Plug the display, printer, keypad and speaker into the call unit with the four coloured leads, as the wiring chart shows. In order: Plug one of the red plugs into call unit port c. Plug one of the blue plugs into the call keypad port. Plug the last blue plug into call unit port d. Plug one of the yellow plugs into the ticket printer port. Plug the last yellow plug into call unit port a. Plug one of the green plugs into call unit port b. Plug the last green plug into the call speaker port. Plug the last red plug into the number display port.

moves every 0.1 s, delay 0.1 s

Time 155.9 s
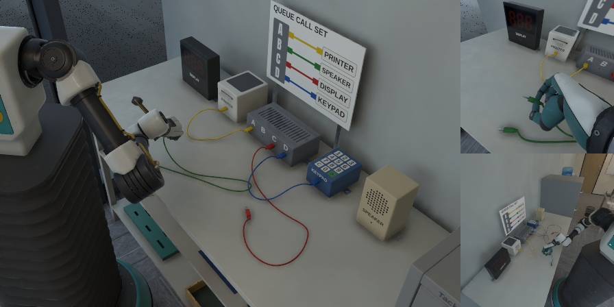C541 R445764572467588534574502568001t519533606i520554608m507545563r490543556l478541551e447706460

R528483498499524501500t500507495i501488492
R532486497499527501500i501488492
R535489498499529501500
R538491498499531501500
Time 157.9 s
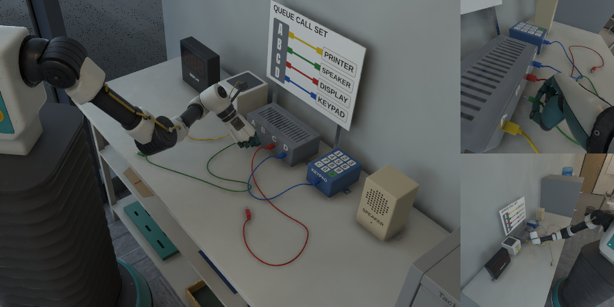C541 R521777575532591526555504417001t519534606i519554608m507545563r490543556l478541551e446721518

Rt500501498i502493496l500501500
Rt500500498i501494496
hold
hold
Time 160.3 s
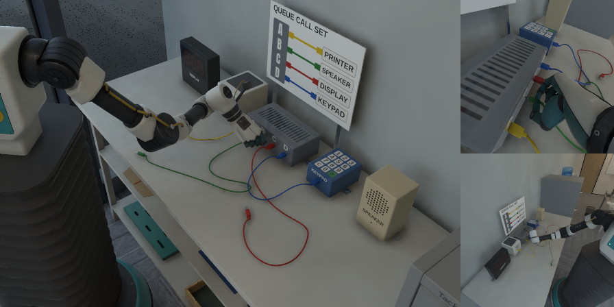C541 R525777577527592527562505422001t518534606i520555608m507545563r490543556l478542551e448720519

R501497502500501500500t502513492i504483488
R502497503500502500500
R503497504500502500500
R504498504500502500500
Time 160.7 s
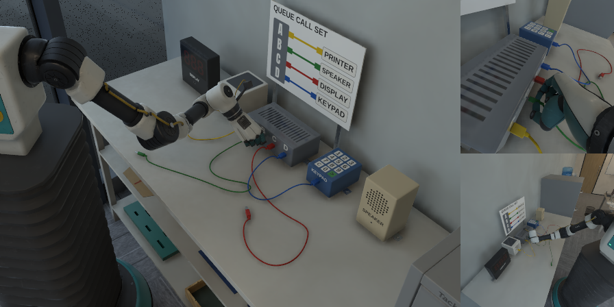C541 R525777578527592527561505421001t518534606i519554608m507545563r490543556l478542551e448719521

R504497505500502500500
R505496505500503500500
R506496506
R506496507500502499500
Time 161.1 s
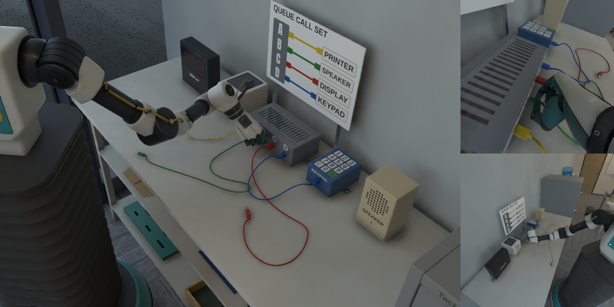C541 R526777578528593525558505419000t516534606i519554608m507545563r490543556l478542551e447718525

R507496507501502499500
R506496506500502500500
hold
hold
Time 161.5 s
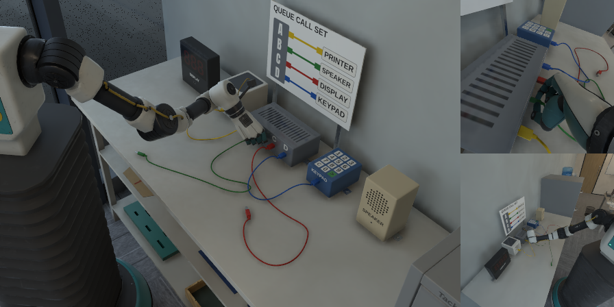C541 R527777579528593524556505417000t516534606i519555608m507545563r490543556l478542551e447718528

R505496505501500499500
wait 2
R501497502t503510494i503486491
R497497499t501504498i501495497
R496497497t500499500i500501500
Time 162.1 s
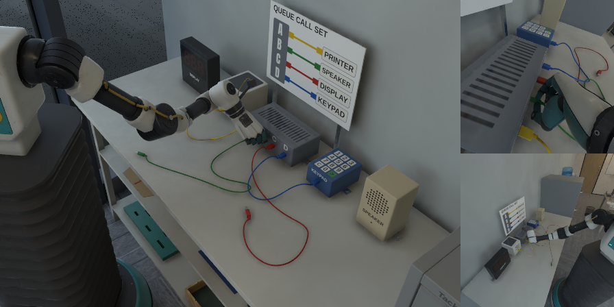C541 R527777579529592525556505417000t516534606i519555608m507545563r490543556l478542551e447718527

R495498498t499497500i499503500
R496498498t499494500i499505500
Rt500492499i499513499m500499505r500500503l501498503
Rt501494500m500498507r500499504l501497504
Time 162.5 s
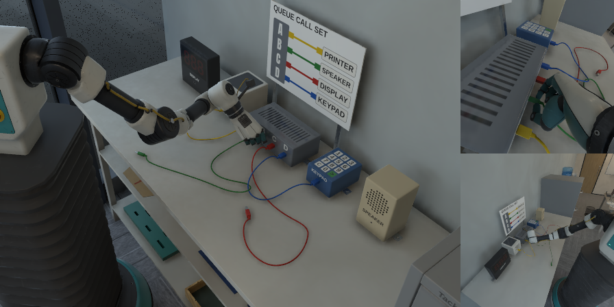C541 R526777579529592525556505417005t516531606i518558609m507545563r490543556l478542551e447719525

Rt501498500i499507499m500499509r500498507l500499504
Rt501501501i500501500r500499504l501498504
Ri500498500m500501504r500501504
Rr500500502l501499503
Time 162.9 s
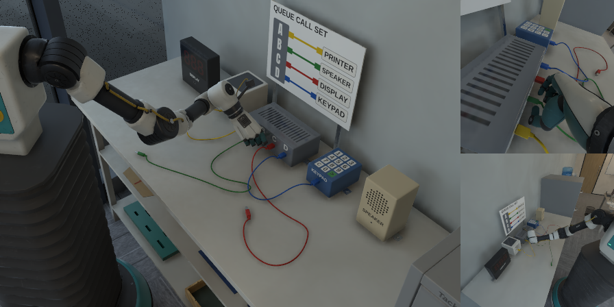C541 R526777579529592525556505417014t517526606i517568608m507543572r490541562l479539556e447719525

R499497499m500500502r500500502
hold
Rr500499501l500500501
Rr500499501l500500501
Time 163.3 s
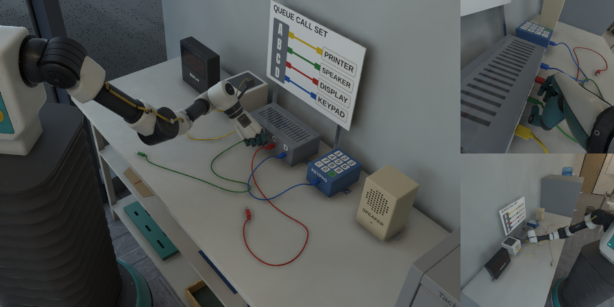C541 R526776578529592525556505417012t517527607i517566608m507543574r490541565l479539559e447719525

hold
R497496498r500500501
R494491496
R491484493
R489476491
R486474489
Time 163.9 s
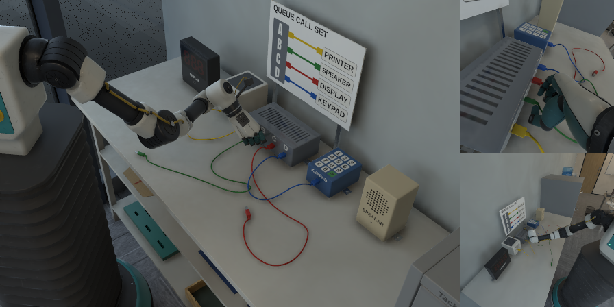C541 R524773577529592525556505417012t517527607i517566608m507543574r490541566l479539559e448719521

R484477490500497500500
R477481491500492500500
R467484490501485500500
R457486488502478500500
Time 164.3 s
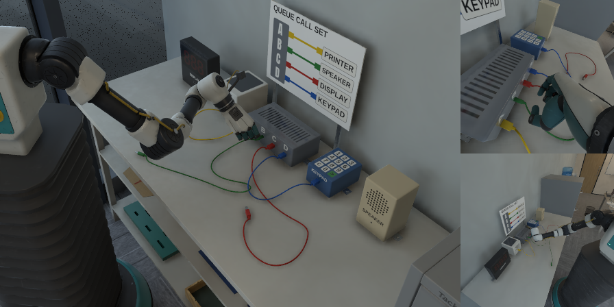C541 R517764573528592527560505420012t517527607i517566608m507543574r490541566l479539559e452718508

R450490488502473500500
R448494490502470500500
R449498493502469500500
R450500494502469500500
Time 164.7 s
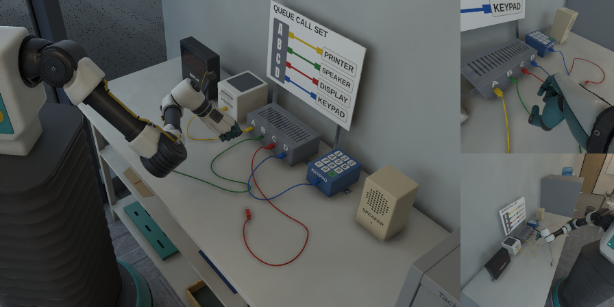C541 R495760568515591539587506452012t517527607i517566608m507543574r490541566l479539559e457709480

R450502495502468500500
R451504496502469500500
R452505496502469499500
R453506496502469499500
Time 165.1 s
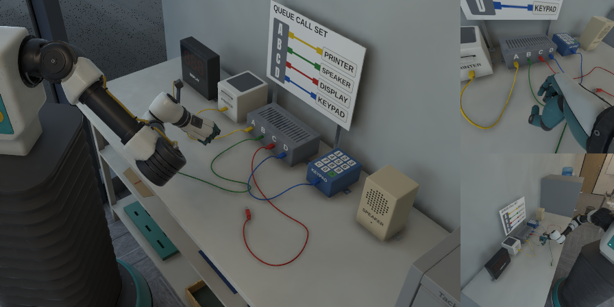C541 R476761566499590543599506489012t517527607i517566608m507543574r490541566l479539559e456703469

R453507497502468500500
R454508498503468500500
R455509499503469499500
R456509499502470499500
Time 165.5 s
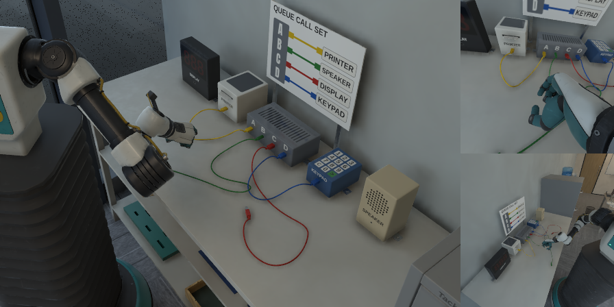C541 R454765564478589541592504539012t517527607i517566608m507543574r490541566l479539559e447702456

R460509500502473499500
R464509500502476500500
R469509500502478500500
R472510501501480500500
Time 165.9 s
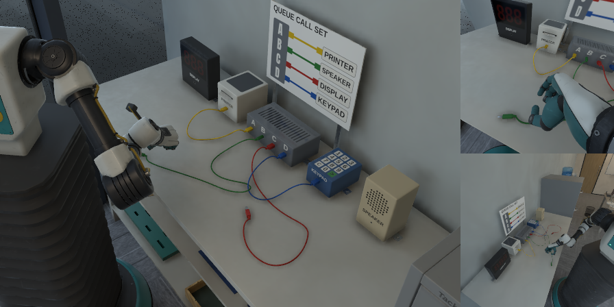C541 R439768563467588533574502567012t517527607i517566608m507543574r490541566l479539559e438706452

R474511501501482499500
R477510502501485499500
R483510501501488500500
R490508501501493500500
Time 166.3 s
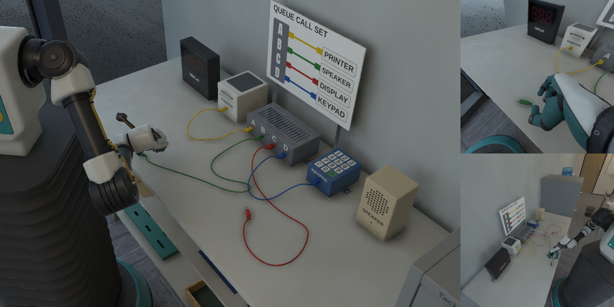C541 R428773562460588525554500584012t517527607i517566608m507543574r490541566l479539559e430711451

R496504501500497500500
hold
hold
hold
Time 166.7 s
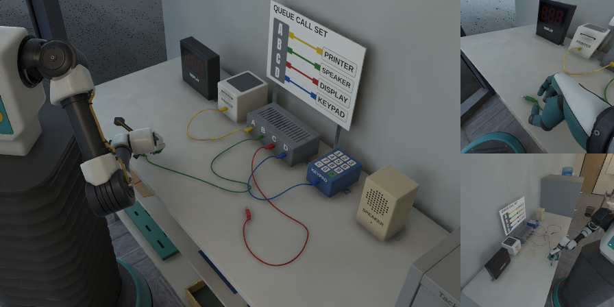C541 R425775562458588523548500588012t517527607i517566608m507543574r490541566l479539559e428713452

hold
hold
R499500502
hold
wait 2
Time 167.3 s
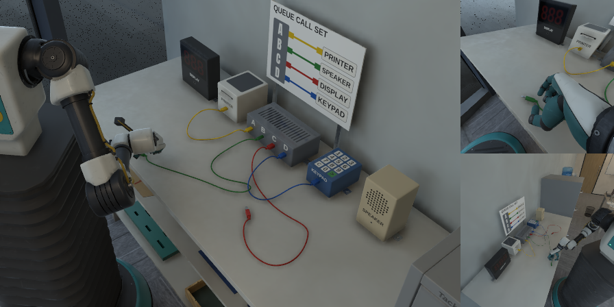C541 R425775563458588523548500588012t517527607i517566608m507543574r490541566l479539559e428713452

R498509512
R496517521500499500500
R495519518
R497516508
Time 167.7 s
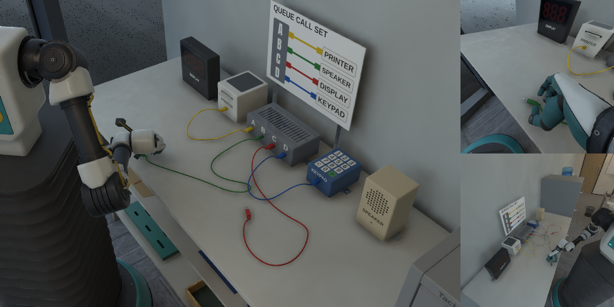C541 R424781568458588523547500588012t517527607i517566608m507543574r490541566l479539559e422720458

R499513501
R500509500
hold
R499500501
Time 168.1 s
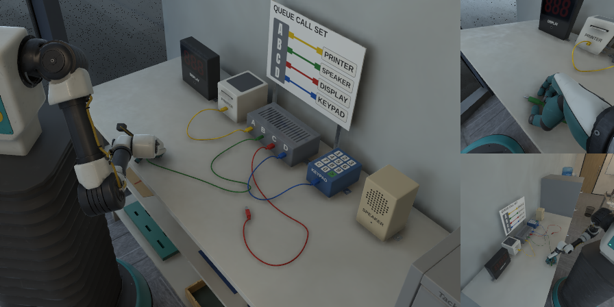C541 R424786568458588523547500588012t517527606i517566608m507543574r490541566l479539559e420722459

Rt500505500i500495500
hold
Ri501495500
Ri501495500
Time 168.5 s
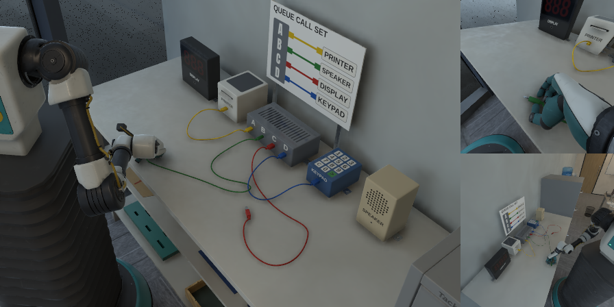C541 R424786568458588523547500588007t517531606i518562608m507543574r490541566l479539559e420722460

Rt500501500i501495500
Rt500502500i500495500
Rt500503500i500495500
Rt500502500i501495500
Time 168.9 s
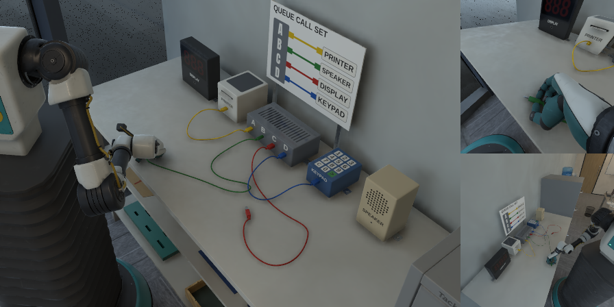C541 R424786568458588523547500588002t518533607i518557608m507543574r490541566l479539559e420722460

Rt500502498i501497498m500500499
Rt500505497i501495496m500500497r500500497l500501498
R499500501t501509495i501492494l501500497
Rt501505498i501495497m500500497r500500497
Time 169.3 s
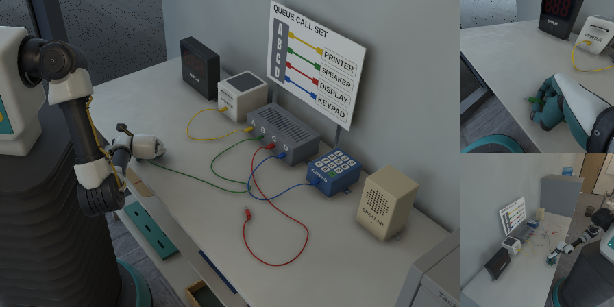C541 R424786568458588523547500588001t517534606i519556608m507543573r490541565l479539558e420722460

Rt501503498i501497498m500500497r500500497l501501498
Rm500500497r500500497l501501498
Rm500500497l500500498
R500497501t500502499m500500497r500500497l500500498
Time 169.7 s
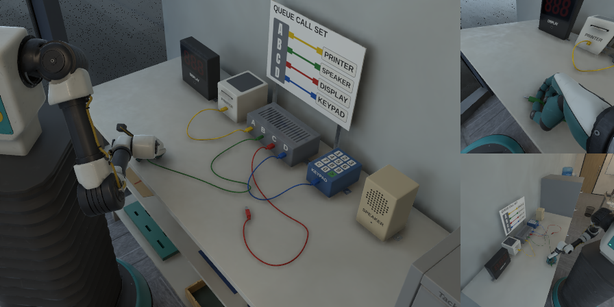C541 R424786568458588523547500588000t518535605i519556607m507544569r490541561l479540555e419722460

R503487501500502499500
R507475501500505499500m500500497r500501497l500501498
R514468502501510498500
R520467503502513497500
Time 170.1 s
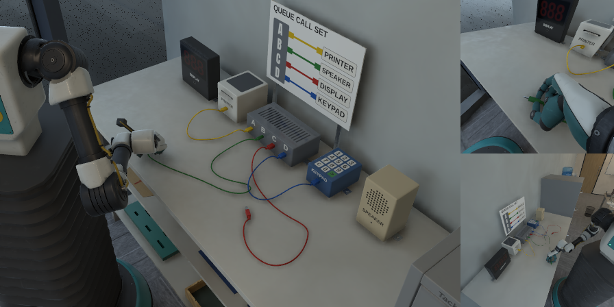C541 R427779568460588525552499585000t518535606i519556607m507544566r490541558l479540553e422720458

R524468503502515497500t500503498i501495497m500501498r499501498l500501499
R525470504501517497500t500504498i501494497l500501499
R527472504502519496500t500506497i501493496l500501499
R530471504502520496500t501507497i501492496r500501499
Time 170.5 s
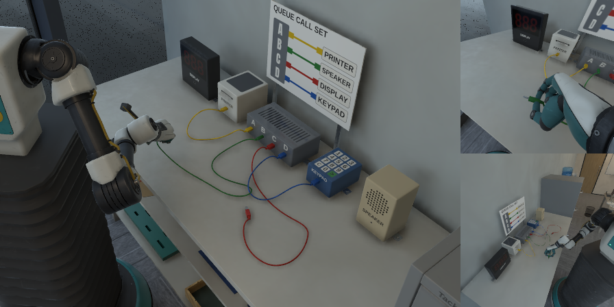C541 R438766570471589535570495571001t518535606i519556607m507545563r490542556l478541552e431714456

R536468505502524495500t501508496i501491495
R541467506503527494500
R544466507503529494500t501510495i502489494
R546466507503530494500
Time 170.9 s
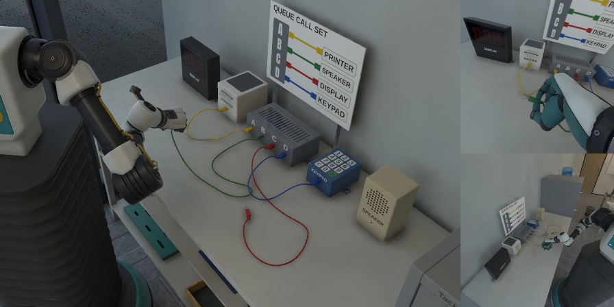C541 R458751572495588546592486537000t518535606i519556607m507545563r490543556l478542551e447707461

R547467508503531493500
R545470507502530493500
R537476506502525495500
R527482504501518496500
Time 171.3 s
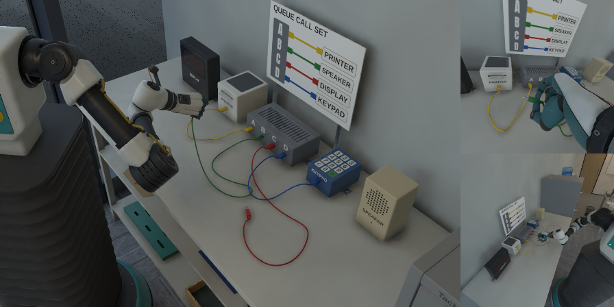C541 R475740574519586547598478501001t518535606i521556608m507545563r490543556l478542551e452709470

R514490502500510498500
R504496501500504499500
Rt501507497i500492496m500501499r500501500
Rt501504498i499495497
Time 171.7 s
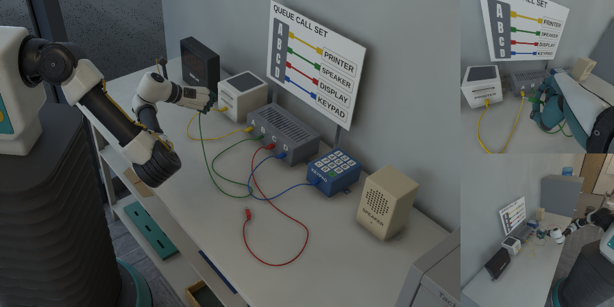C541 R481736575527585545596476488001t518535606i521556608m507545563r490543556l478542551e453711477

hold
B499498499
B496494497
B493490495
